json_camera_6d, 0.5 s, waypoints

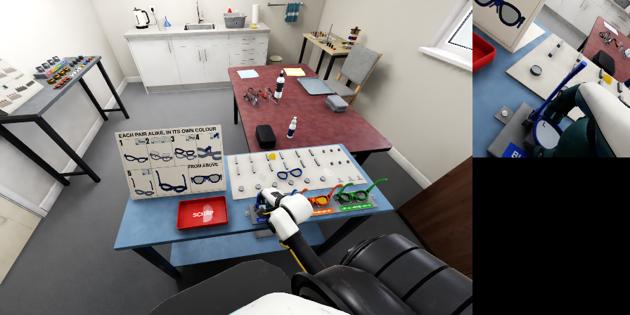R 113 204 734, -14 66 74, -24 -75 62, 39, tips 16 18 124, 24 73 125, 6 72 125, -10 43 56, -22 42 51. Base. Head -23 47. Camera 714, 0 -68 -73
{"arm": {"position": [0.113, 0.204, 0.734], "rotation": [-0.961, 0.093, -0.262, -0.241, -0.747, 0.619], "gripper": 0.039, "thumb": [0.016, 0.018, 0.124], "index": [0.024, 0.073, 0.125], "middle": [0.006, 0.072, 0.125], "ring": [-0.010, 0.043, 0.056], "little": [-0.022, 0.042, 0.051]}, "base": [0.000, 0.000, 0.000], "head": [-0.400, 0.822]}

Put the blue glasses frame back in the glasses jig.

{"arm": {"position": [0.113, 0.207, 0.738], "rotation": [-0.951, 0.091, -0.296, -0.261, -0.748, 0.610], "gripper": 0.024, "thumb": [0.016, 0.037, 0.121], "index": [0.023, 0.063, 0.123], "middle": [0.006, 0.064, 0.123], "ring": [-0.011, 0.043, 0.056], "little": [-0.021, 0.041, 0.052]}, "base": [0.000, 0.000, -0.001], "head": [-0.400, 0.822]}
